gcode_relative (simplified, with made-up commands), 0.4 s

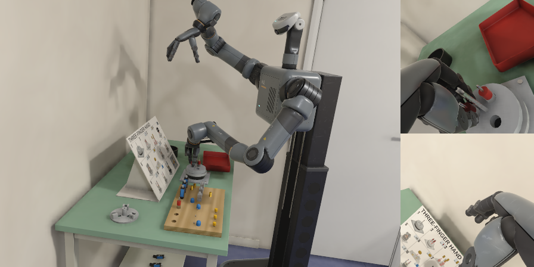R 500 -72 587, 0 0 -100, 100 0 0, 96, tips 17 -13 122, 29 106 123, 6 107 125, -18 107 121. L 409 -154 84, 0 -4 -100, -1 100 -4, 11, tips 17 -34 124, 25 -61 125, 6 -61 125, -14 -43 56. Base. Camera 692 1313 679, -20 -94 -29, -98 18 8

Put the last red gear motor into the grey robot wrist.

T2 G91 G1 X0.0 Y1.0 Z31.9 A0.0 B0.0 C0.0 S22.9
T2 M100 (thumb) 0.1 7.7 0.3
T2 M100 (index) 0.7 -4.4 0.0
T2 M100 (middle) 0.0 -4.5 0.1
T2 M100 (ring) -0.1 2.8 7.5
